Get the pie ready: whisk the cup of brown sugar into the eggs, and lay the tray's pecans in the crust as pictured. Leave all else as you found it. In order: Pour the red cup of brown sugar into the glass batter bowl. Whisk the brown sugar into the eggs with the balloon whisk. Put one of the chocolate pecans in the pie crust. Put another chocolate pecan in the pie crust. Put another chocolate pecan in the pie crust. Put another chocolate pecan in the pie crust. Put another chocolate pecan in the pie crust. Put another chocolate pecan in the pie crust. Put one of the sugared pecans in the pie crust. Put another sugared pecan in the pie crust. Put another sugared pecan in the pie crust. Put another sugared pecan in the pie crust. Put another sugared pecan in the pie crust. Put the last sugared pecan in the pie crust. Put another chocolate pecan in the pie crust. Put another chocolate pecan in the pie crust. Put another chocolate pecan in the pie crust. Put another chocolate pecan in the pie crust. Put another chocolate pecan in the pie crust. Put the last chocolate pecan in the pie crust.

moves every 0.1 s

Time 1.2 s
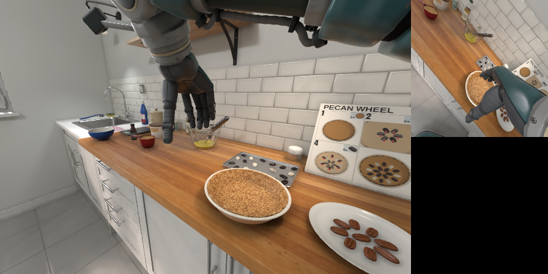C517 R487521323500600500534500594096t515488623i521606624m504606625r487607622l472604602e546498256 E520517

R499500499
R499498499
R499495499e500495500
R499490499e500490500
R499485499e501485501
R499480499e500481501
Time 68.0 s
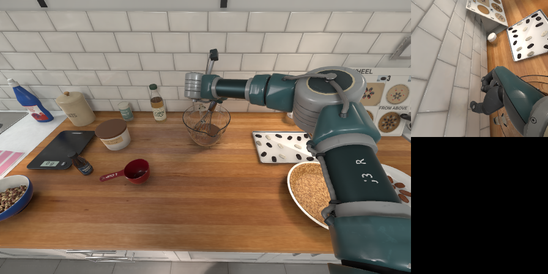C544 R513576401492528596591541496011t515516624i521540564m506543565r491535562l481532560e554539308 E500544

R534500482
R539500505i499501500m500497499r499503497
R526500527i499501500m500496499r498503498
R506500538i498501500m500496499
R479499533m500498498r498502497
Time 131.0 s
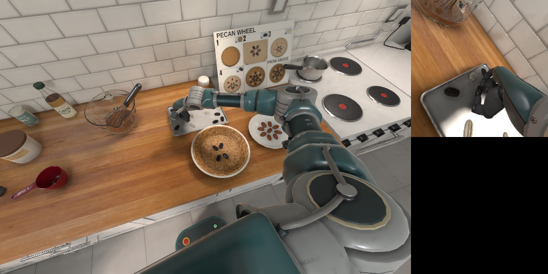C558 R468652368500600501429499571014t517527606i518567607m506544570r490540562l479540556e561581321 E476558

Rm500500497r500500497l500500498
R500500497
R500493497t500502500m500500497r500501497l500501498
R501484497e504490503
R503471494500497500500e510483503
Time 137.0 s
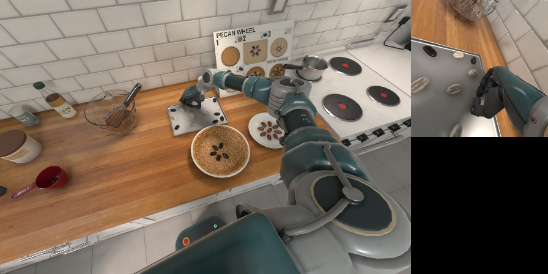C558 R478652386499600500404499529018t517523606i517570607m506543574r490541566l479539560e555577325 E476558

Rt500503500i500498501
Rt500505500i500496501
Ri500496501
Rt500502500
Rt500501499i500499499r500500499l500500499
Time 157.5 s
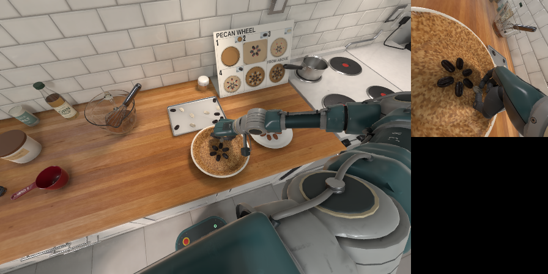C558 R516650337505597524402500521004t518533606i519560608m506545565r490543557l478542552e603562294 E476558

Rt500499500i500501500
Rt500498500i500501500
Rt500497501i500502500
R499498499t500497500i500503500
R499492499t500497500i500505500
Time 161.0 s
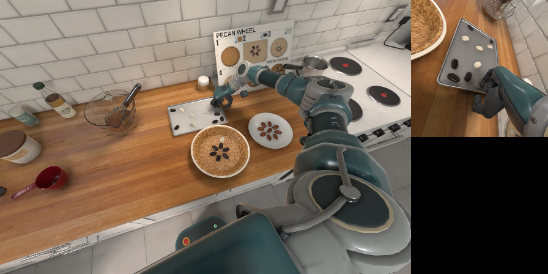C558 R517650383507600499400507504011t517528607i518565607m506543574r490540566l479539560e574573317 E476558

R492500497i500501501
R491500497
R490500497i500502502e495499502
R489500497i499502502e494499503
R489500498e494500502
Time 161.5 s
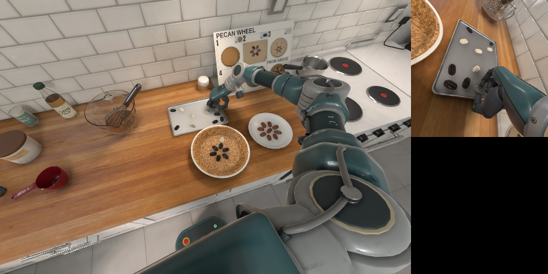C558 R513651383507600499400507504011t517528607i518566608m506543574r490540566l479539560e573573318 E476558

R489500497i500501500e494501503
R490499497i500499499
R490498497i500499499
R490498498
R491498498
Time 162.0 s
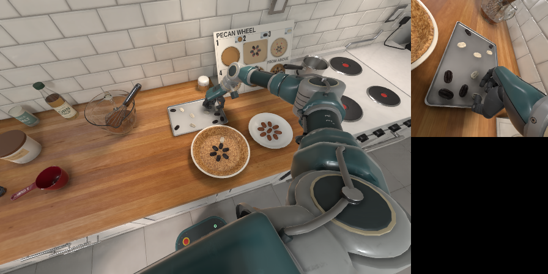C558 R508651382507600499400507504011t517528607i517566608m506543574r490540566l479539560e571573319 E476558

R494493498
R497487499501499501500
R497483504501498502500
R494483510500496503500
R490489515500495505500
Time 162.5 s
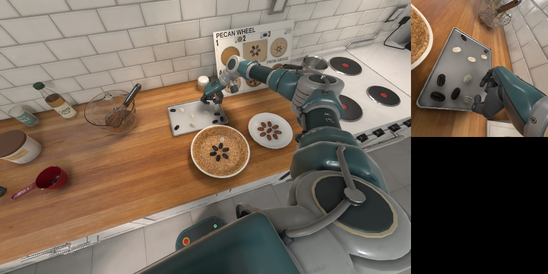C558 R505644385504600500400504500011t517528607i517566608m506543574r490540566l479539560e569571321 E476558

R490496515500494505500
R493500509
hold
hold
hold
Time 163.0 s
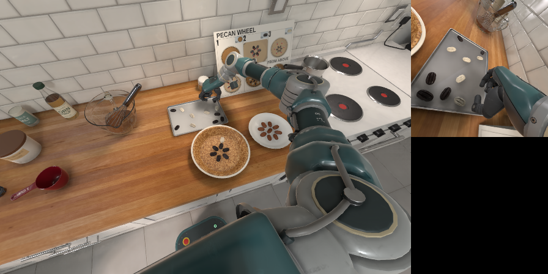C558 R503644388500600500400500495011t517528607i517566608m506543574r490540566l479539560e563573323 E476558

R500499498500500500500
hold
R502499497
R508498495500500499500
R518498492500500498500
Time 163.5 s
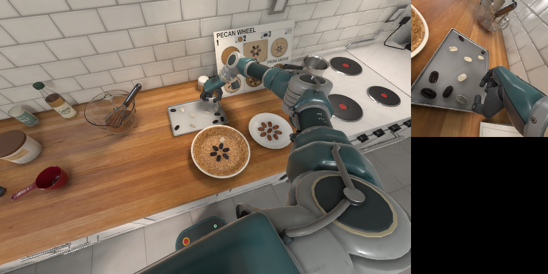C558 R504644388501600500400501495011t517528607i517566608m506543574r490540566l479539560e564573322 E476558

R527499488500500496500
R530501487500500496500e521493492
R525505489500500496500
R515506492
R506504495
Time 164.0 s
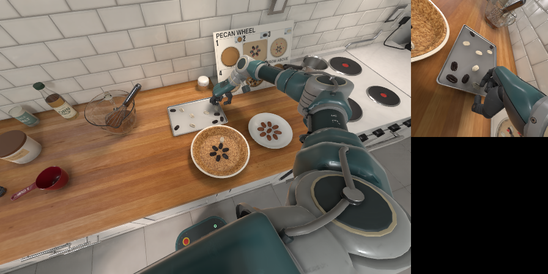C558 R517646383506600500400506495011t517528607i517566608m506543574r490540566l479539560e573571319 E476558

R501500498
hold
hold
R499505498
R499511498501500499500
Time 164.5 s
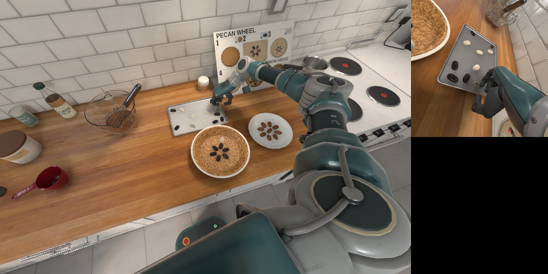C558 R517648383506600500400506495011t517528607i517566608m506543574r490540566l479539560e573571318 E476558

R499512499
R499508499
R498504498
R497501497
R496500496
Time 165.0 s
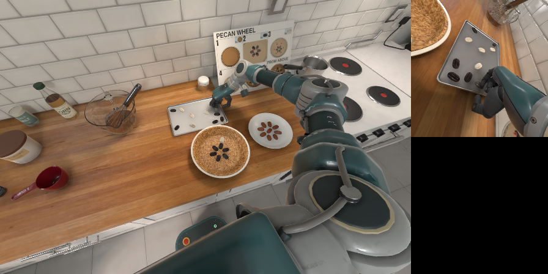C558 R516651383507600501400507495011t517528607i518565607m506543574r490540566l479539560e572573319 E476558

R495500496
R493500495i500501501
R492500495
R491500495i500502501
R491500495
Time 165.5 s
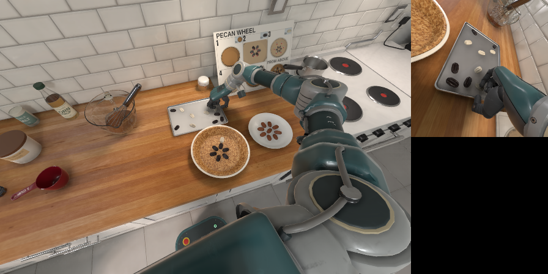C558 R513651382507600501400507495011t517528607i518565607m506543574r490540566l479539560e572573319 E476558

R490500495i499502501
R490500495
R491500495
R492498495
R495493496i500499500
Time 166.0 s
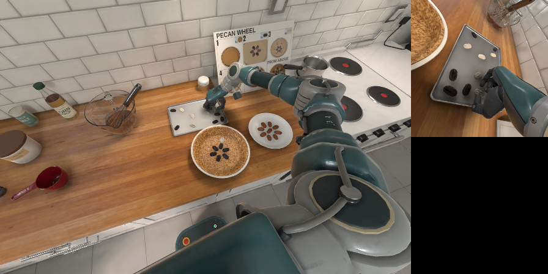C558 R509651380507600501400507495012t517528607i517567608m506543574r490540566l479539560e571574319 E476558

R497487499
R497483504500500502500
R494483510500500503500e491495506
R491489515500501504500
R490495515500501505500
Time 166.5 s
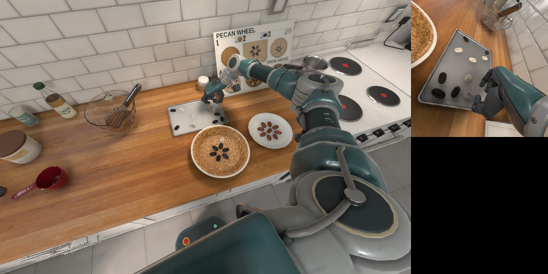C558 R506644385503600500400503496011t517528607i517566608m506543574r490540566l479539560e569571321 E476558

R493500508
hold
hold
R500499498500500500500
hold
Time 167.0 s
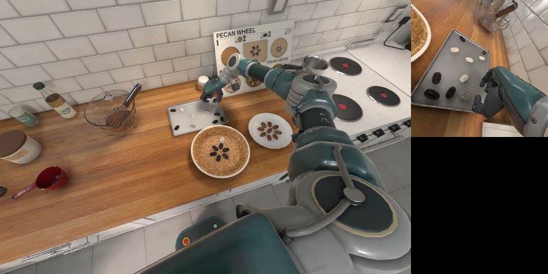C558 R505644387500600500400500496011t517528607i517566608m506543574r490540566l479539560e566573322 E476558

hold
R503499497500499499500
R508498495500498498500
R516498492501496497500
R521499490501494496500
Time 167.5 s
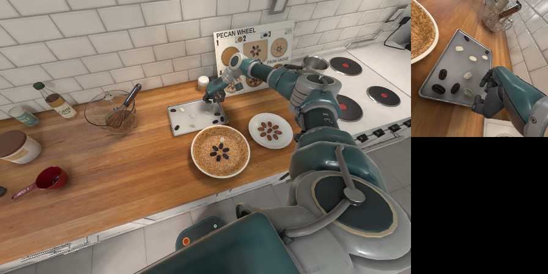C558 R508644385503600500400503493011t517528607i517566608m506543574r490540566l479539560e568572321 E476558

R520502490500494496500
R515505492500495497500
R508505495
R502502497500499499500
R499499498
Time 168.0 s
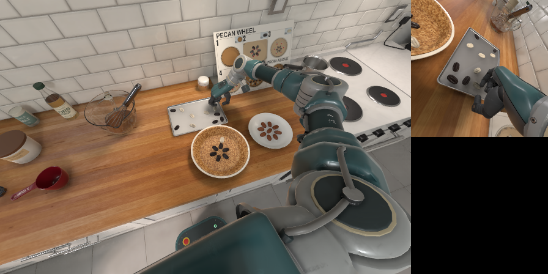C558 R515646383507600501401507486011t517528607i517566608m506543574r490540566l479539560e571572319 E476558

hold
hold
hold
R500505498
R500511498
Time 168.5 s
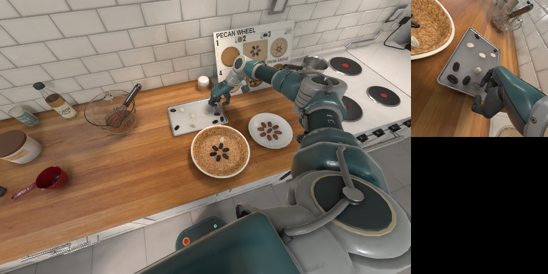C558 R515648383507600501401507486011t517528607i517566608m506543574r490540566l479539560e571572320 E476558

R499513498
R499509499
R498504498
R498501498
R496501498500500500500
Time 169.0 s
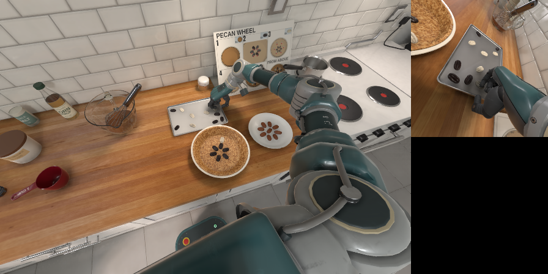C558 R514651383507600501401507486011t517528607i518565607m506543574r490540566l479539560e569574320 E476558

R494501498
R492501497
R492500497i500502501
R491500497
R491500497i499503501
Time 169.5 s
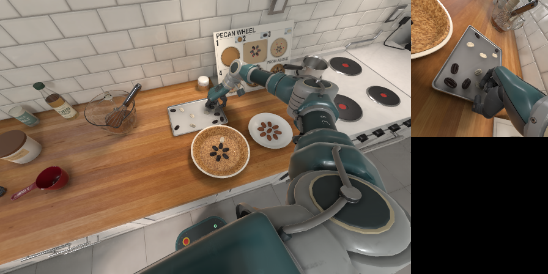C558 R510651382506600501401506486011t517528607i518564607m506543574r490540566l479539560e568575320 E476558

R491500497
R491499497e495498503
R494495498e497495503
R497489499i499502502
R497483504500501502500i500500501
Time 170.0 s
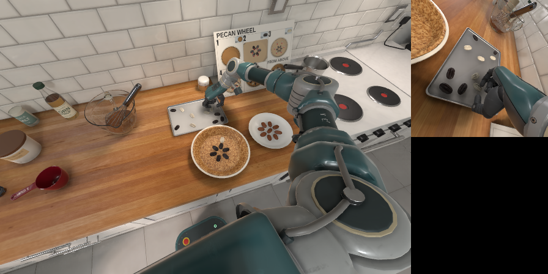C558 R508648382507600501401507486012t517528607i517567609m506543574r490540566l479539560e567573321 E476558

R494482508500502503500i500499500
R490488512500503504500i500498499
R489495513500504505500
R492500508
R498500502
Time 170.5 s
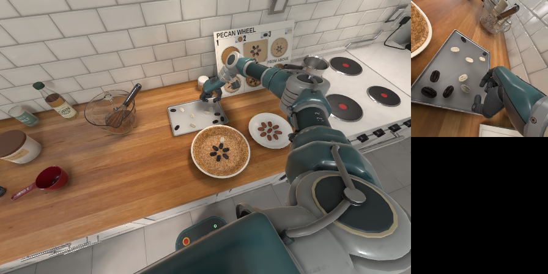C558 R504644387500600500400500491011t517528607i517566608m506543574r490540566l479539560e563573323 E476558

R500499499500500500500
hold
hold
R499503491500503500500
R500509484500505500500
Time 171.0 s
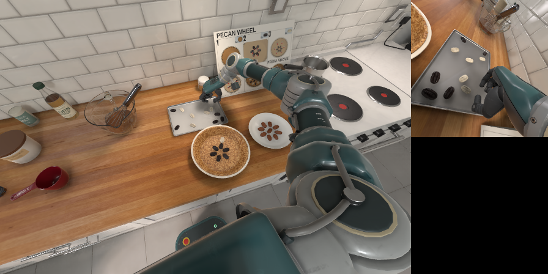C558 R504645386500600499400500493011t517528607i517566608m506543574r490540566l479539560e564573322 E476558

R501514481500506500500
R500516483501506500500
R499515489
R499513495
R499507498
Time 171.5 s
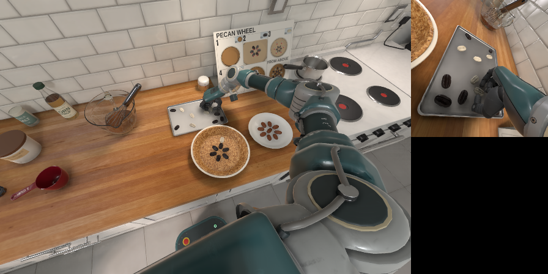C558 R504652381500600500400500500011t517528607i517566608m506543574r490540566l479539560e569576319 E476558

hold
hold
Rt500504500i500496501
hold
Rt500504500i500495500
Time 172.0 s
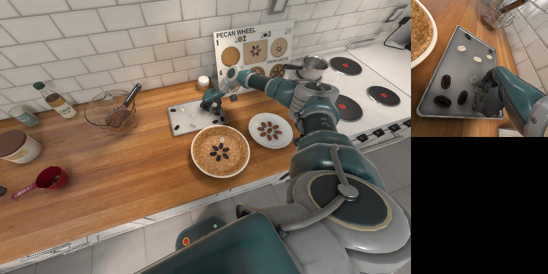C558 R504653381500600500400500500006t517531606i518562607m506543574r490540566l479539560e569576319 E476558

Rt500503500i500495500
hold
Rt500499499i500499499l500500499
Rt501502498i501497498m500500497r500500497l501500498
Rl501500497
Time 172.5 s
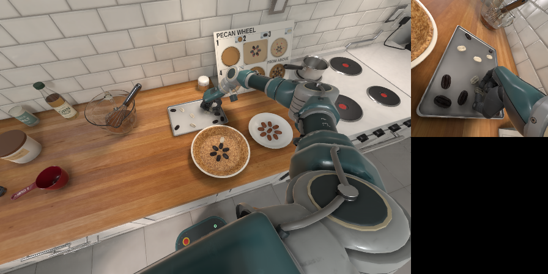C558 R504653381500600500400500500005t517531606i518560607m507543573r490540565l479539559e569576319 E476558

Rm500500497r500500497
R500501498m500500497r500500497l501500497
Ri500496499m500500497r500500497
Rm500500497r500500497l500500498
hold
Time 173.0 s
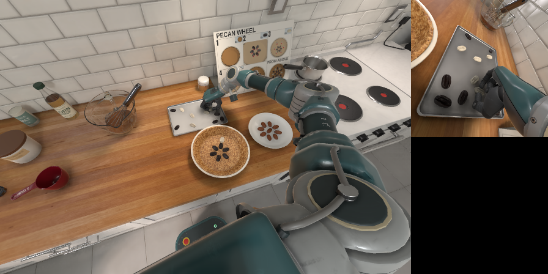C558 R504653381500600500400500500004t518533606i518560607m507543568r490540561l479539555e569576319 E476558

R500497498m500500497r500501498l500501498
R500490498
R500479498e506488501
R499468495500499500500t499502499m500501499r499501499l500501499e509483501
R499466484502493500500e515483497
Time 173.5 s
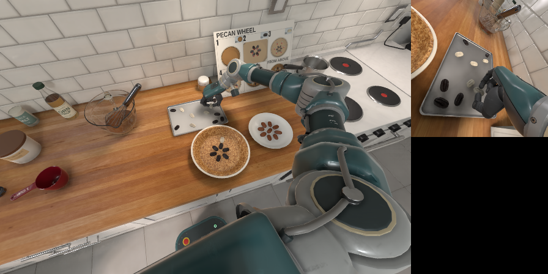C558 R504643380500600501400500498004t518533606i518560607m507544565r490541558l479540553e572572319 E476558

R497471466504485501500e522486491
R496481450506478501500
R495490440508473502500
R495498436508470503500
R495500435507470503500
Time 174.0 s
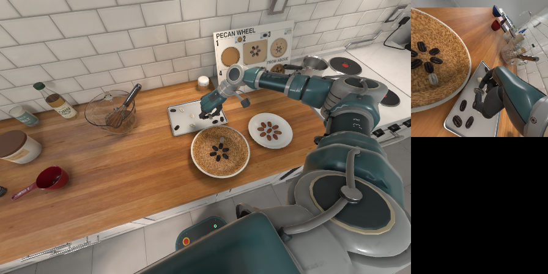C558 R502637354494599513410500456004t518533606i518560607m507544565r490542558l478541552e585567312 E476558

R495503437507471504500
R495508440506472505500e512499490
R496517452504477504500
R497526470502486502500
R498529486501494501500
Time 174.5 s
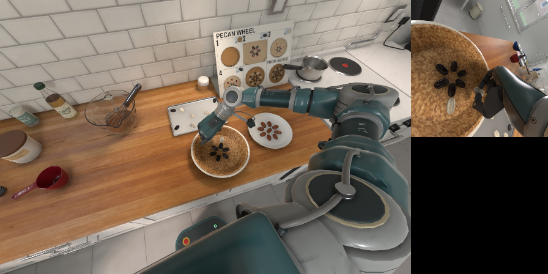C558 R500645331482597517432500426004t518533606i518560607m507544565r490542558l478541552e590568308 E476558

R499524495
R499514498
R500506498500500500500
hold
hold
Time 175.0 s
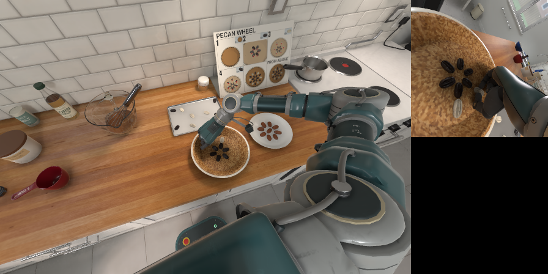C558 R500650331482597517433500426004t518533606i518560607m507544565r490542558l478541552e589571308 E476558

hold
R500501499t500501499i501498499
Rt499500500i500499500
R500501499t500499500i500501500
Rt500498500i499502500
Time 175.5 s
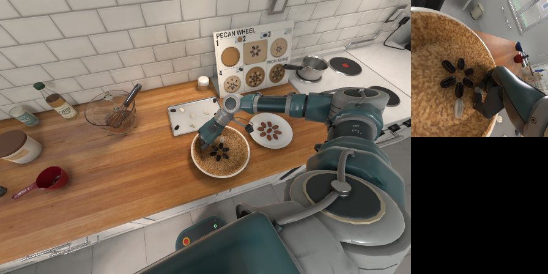C558 R500651331482597516433500426005t517532606i518560608m507544565r490542558l478541552e589571308 E476558

Rt500497500i499503500
R499497498t500495501i499505500m500500501r500500501l500500501
R499490498t500497500
R499481500m500499503r500500502l500500502
R494472508499499498500i500501500m500499505r500498503
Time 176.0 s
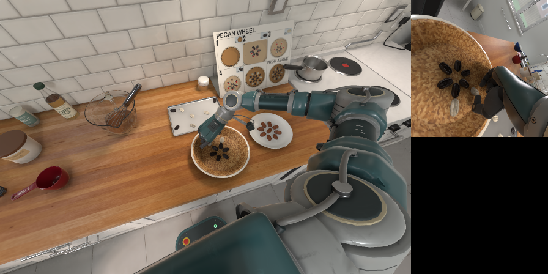C558 R500647331482597517433500426012t518528606i517566608m507544566r490541559l478541554e589570308 E476558

R485469517497498496500m500500506r500498504l500500502
R471479533494497493500m500500505e459501531
R462493546492496490500m500500504r500500502l501498503
R459501550491496489500r500500502l501498503
R463505543492496490500l501499503
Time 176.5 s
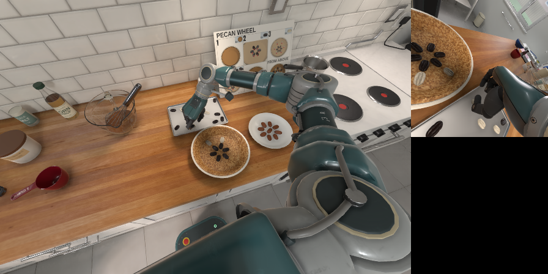C558 R485639350496600503438500422012t518528606i517566608m507543574r490539564l479539558e567571322 E476558

R477513526496497494500r500500502
R490520511499499497500r500501501
R499517502r500501501l500500501
hold
hold
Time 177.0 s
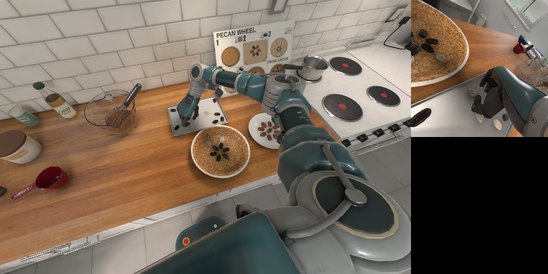C558 R480646356500600500439500421012t518528606i517566608m507543574r490540566l478539560e551576325 E476558

hold
R501508497e497501501
R503517496
R503519496
R501515498
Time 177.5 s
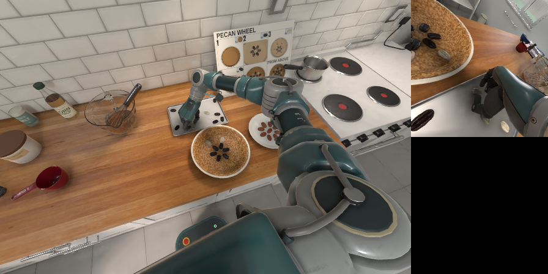C558 R481652355500600500439500421012t518528606i517566608m507543574r490540566l478539560e551577325 E476558

R500508499
hold
hold
R501502498500499499500t500505500i500496501
hold
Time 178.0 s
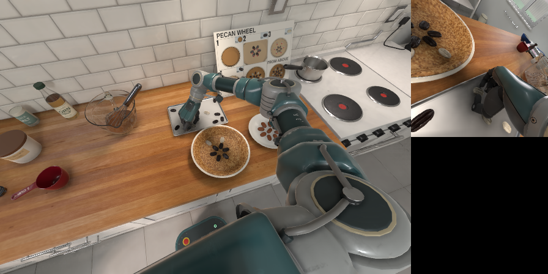C558 R481653355500600500440500420009t517530606i518564607m507543574r490540566l478539560e550578325 E476558

hold
R501502499i500496501
Ri500496501
Ri500498501
Rt500500499i500499499r500500499l500500499
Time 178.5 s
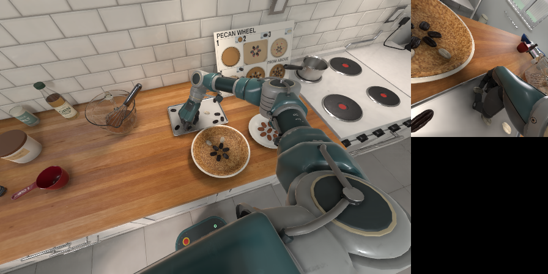C558 R481653355500600500440500420005t517532606i518561607m507543574r490540566l478539560e550578325 E476558

Rt500502499i500498499m500500497r500500497l501500497
hold
Rt500503499i500497499m500500497r500500497l501501497
Rm500500497r500500497l501500498
Rm500500497l500500498
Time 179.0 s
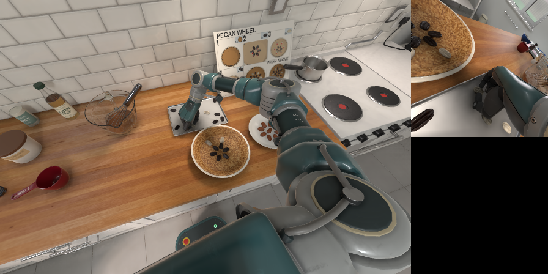C558 R481653355500600500440500420004t517533606i518561607m507544570r490540562l479540555e550578325 E476558

Rm500500497r500500497l500500498
R501497499m500500497l500501498
R501488499
R502476496i501496499m500501498r500501498l500501499
R505466491
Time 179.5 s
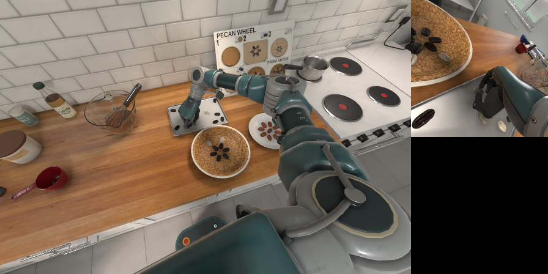C558 R482647354500600500440500420004t518533606i518561607m507544566r490541558l478541553e552576325 E476558

R516467480500501500500e533482496
R530476466500502500500m500500499r500502499l500500499e549484488
R541488455500503500500e559488479
R545495449e559490473
R546499447499502500500e555490469
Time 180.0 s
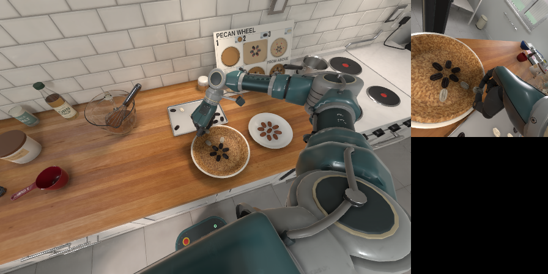C558 R497638338500600502437501422004t518533606i519560607m507544565r490542557l478541552e576568318 E476558

R546501447499503500500e552488465
R545502448499503500500e549484462
R545504449499503500500
R538512457
R526524470
